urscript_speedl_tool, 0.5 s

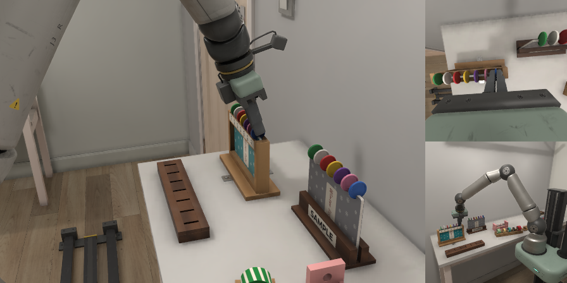R 74 329 788, 30 95 8, 25 0 -97, 3. Base. Camera 473, -2 41 91, 100 4 0

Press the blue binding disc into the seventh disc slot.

speedl(in_tool([-0.003, 0.000, 0.002, -0.01, -0.01, 0.00]), a=5)
rq_move(218)
set_base([0.000, 0.000, 0.000])
